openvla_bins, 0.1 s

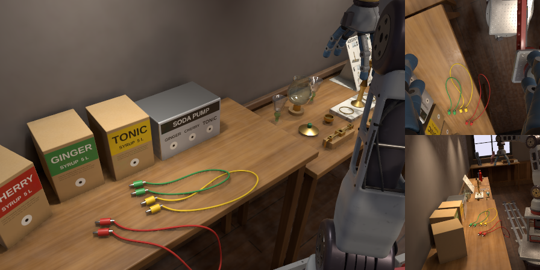R 393 -194 902, 0 81 58, 34 55 -76, 126, tips 18 -74 147, 18 74 147, -18 74 147, -18 -74 147. Base. Camera 1682, 0 -81 -58

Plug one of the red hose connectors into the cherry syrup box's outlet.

128 128 128 128 128 128 255 128 128 128 128 128 128 128 128 128 128 128 128 137 131 125
